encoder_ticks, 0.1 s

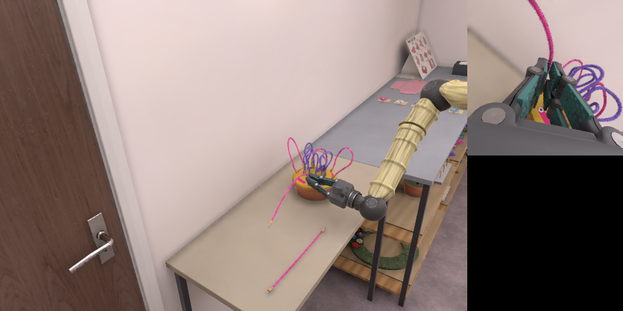R joints 74 39 58 111 -35 93 91, 770 -159 120, 99 -10 9, -13 -84 53, 7. Torso joints 743. Base. Camera 282 865 847, 56 -68 -48, -79 -61 -8
2890,2492,2708,3307,1652,3104,3079,7,743,0,0,2048

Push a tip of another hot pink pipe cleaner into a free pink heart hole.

2896,2489,2711,3274,1661,3073,3093,0,743,0,0,2048
